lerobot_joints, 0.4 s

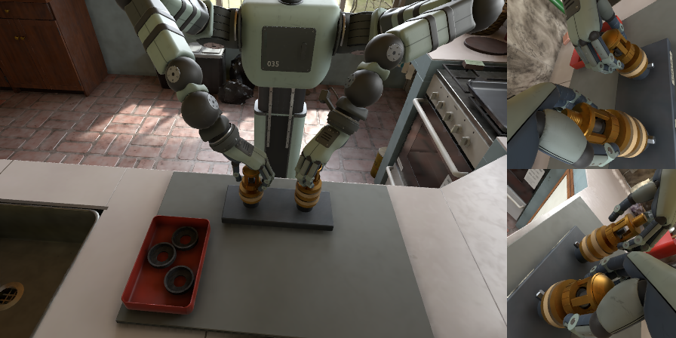R joints 127 26 38 97 10 -33 -85, 502 -68 112, 0 0 -100, 10 99 0, 44, tips 12 11 104, 18 68 106, 3 68 105, -11 65 102. L joints 125 34 61 111 40 -3 -54, 498 64 139, -1 0 -100, -71 71 1, 44, tips 13 -13 104, 17 -70 105, 3 -69 105, -11 -66 102. Torso joints 780. Base. Camera 994 -29 610, -73 -5 -69, -8 100 1
{"right_j1.pos": 127.5, "right_j2.pos": 25.6, "right_j3.pos": 38.2, "right_j4.pos": 97.2, "right_j5.pos": 9.7, "right_j6.pos": -33.3, "right_j7.pos": -85.3, "right_grip.pos": 55, "right_thumb_x.pos": 12.3, "right_thumb_y.pos": 11.2, "right_thumb_z.pos": 104.3, "right_index_x.pos": 18.0, "right_index_y.pos": 68.3, "right_index_z.pos": 105.5, "right_middle_x.pos": 2.9, "right_middle_y.pos": 68.2, "right_middle_z.pos": 105.2, "right_ring_x.pos": -10.7, "right_ring_y.pos": 64.7, "right_ring_z.pos": 102.3, "left_j1.pos": 124.8, "left_j2.pos": 34.0, "left_j3.pos": 60.6, "left_j4.pos": 111.1, "left_j5.pos": 40.1, "left_j6.pos": -3.3, "left_j7.pos": -53.8, "left_grip.pos": 55, "left_thumb_x.pos": 13.4, "left_thumb_y.pos": -12.8, "left_thumb_z.pos": 104.4, "left_index_x.pos": 17.4, "left_index_y.pos": -69.6, "left_index_z.pos": 105.1, "left_middle_x.pos": 3.1, "left_middle_y.pos": -69.3, "left_middle_z.pos": 105.3, "left_ring_x.pos": -10.5, "left_ring_y.pos": -65.7, "left_ring_z.pos": 102.0, "t1.pos": 780.4, "forward.pos": 0.0, "left.pos": 0.0, "turn_left.pos": 0.0}

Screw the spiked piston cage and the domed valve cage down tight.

{"right_j1.pos": 120.3, "right_j2.pos": 9.9, "right_j3.pos": 30.7, "right_j4.pos": 71.8, "right_j5.pos": -2.6, "right_j6.pos": -73.3, "right_j7.pos": -116.0, "right_grip.pos": 43, "right_thumb_x.pos": 12.4, "right_thumb_y.pos": 16.2, "right_thumb_z.pos": 104.3, "right_index_x.pos": 18.0, "right_index_y.pos": 63.1, "right_index_z.pos": 105.5, "right_middle_x.pos": 2.9, "right_middle_y.pos": 63.2, "right_middle_z.pos": 105.2, "right_ring_x.pos": -10.7, "right_ring_y.pos": 62.0, "right_ring_z.pos": 102.3, "left_j1.pos": 127.9, "left_j2.pos": 15.1, "left_j3.pos": 63.1, "left_j4.pos": 112.6, "left_j5.pos": 67.0, "left_j6.pos": 9.2, "left_j7.pos": 8.4, "left_grip.pos": 46, "left_thumb_x.pos": 13.1, "left_thumb_y.pos": -16.8, "left_thumb_z.pos": 104.4, "left_index_x.pos": 17.5, "left_index_y.pos": -69.3, "left_index_z.pos": 105.2, "left_middle_x.pos": 3.1, "left_middle_y.pos": -64.0, "left_middle_z.pos": 105.3, "left_ring_x.pos": -10.5, "left_ring_y.pos": -62.7, "left_ring_z.pos": 102.0, "t1.pos": 780.8, "forward.pos": 0.0, "left.pos": 0.0, "turn_left.pos": 0.0}
